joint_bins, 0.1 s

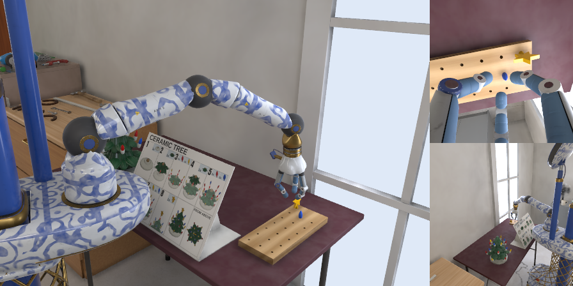R joints -4 68 -20 52 24 56 2, 708 -47 851, 10 0 -99, 95 -29 10, 30, tips 0 -23 147, 20 11 147, -20 11 147. Torso joints 571. Base. Camera -26 -1046 1514, 38 85 -37, 92 -40 1

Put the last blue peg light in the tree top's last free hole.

132 137 129 116 128 130 128 53 128 128 128 128 128 128 128 128 128 128 128 128 128
